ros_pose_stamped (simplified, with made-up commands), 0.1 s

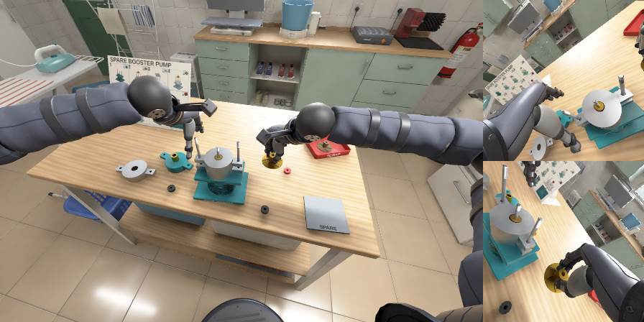R 520 -149 167, 0 0 -100, 97 22 0, 13, tips 15 30 124, 23 58 126, 6 59 125, -10 43 56, -22 42 51. L 560 82 216, 0 0 -100, -97 22 0, 96, tips 15 12 123, 21 -101 126, 4 -106 125, -12 -107 121, -28 -104 102. Base. Head -6 48. Camera 129 -9 587, 67 -7 -74, -11 -99 0
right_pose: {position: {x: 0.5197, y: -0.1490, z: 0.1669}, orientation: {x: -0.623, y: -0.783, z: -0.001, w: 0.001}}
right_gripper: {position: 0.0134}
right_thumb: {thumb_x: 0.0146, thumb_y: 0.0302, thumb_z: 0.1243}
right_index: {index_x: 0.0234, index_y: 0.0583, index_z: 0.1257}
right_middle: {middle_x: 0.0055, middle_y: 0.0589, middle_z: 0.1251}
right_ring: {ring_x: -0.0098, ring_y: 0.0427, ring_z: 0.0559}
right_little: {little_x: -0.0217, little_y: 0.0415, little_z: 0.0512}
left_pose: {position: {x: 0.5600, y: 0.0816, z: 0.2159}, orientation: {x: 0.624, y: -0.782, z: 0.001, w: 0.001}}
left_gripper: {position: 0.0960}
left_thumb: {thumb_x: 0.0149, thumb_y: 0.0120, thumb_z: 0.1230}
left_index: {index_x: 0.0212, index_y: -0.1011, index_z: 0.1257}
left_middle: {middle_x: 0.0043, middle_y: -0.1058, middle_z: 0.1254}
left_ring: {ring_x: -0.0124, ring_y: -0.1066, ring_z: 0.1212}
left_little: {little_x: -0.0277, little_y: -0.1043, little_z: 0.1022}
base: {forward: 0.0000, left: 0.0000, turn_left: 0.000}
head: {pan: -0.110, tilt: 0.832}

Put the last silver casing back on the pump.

right_pose: {position: {x: 0.5217, y: -0.1313, z: 0.2206}, orientation: {x: -0.660, y: -0.752, z: -0.002, w: 0.001}}
right_gripper: {position: 0.0005}
right_thumb: {thumb_x: 0.0172, thumb_y: 0.0492, thumb_z: 0.1182}
right_index: {index_x: 0.0214, index_y: 0.0471, index_z: 0.1217}
right_middle: {middle_x: 0.0059, middle_y: 0.0511, middle_z: 0.1217}
right_ring: {ring_x: -0.0099, ring_y: 0.0430, ring_z: 0.0558}
right_little: {little_x: -0.0212, little_y: 0.0411, little_z: 0.0520}
left_pose: {position: {x: 0.5746, y: 0.1316, z: 0.1964}, orientation: {x: 0.624, y: -0.782, z: 0.001, w: 0.001}}
left_thumb: {thumb_x: 0.0150, thumb_y: 0.0120, thumb_z: 0.1230}
left_index: {index_x: 0.0213, index_y: -0.1049, index_z: 0.1245}
left_middle: {middle_x: 0.0043, middle_y: -0.1060, middle_z: 0.1254}
left_ring: {ring_x: -0.0122, ring_y: -0.1060, ring_z: 0.1220}
left_little: {little_x: -0.0278, little_y: -0.1053, little_z: 0.1017}
base: {forward: 0.0001, left: 0.0000, turn_left: 0.000}
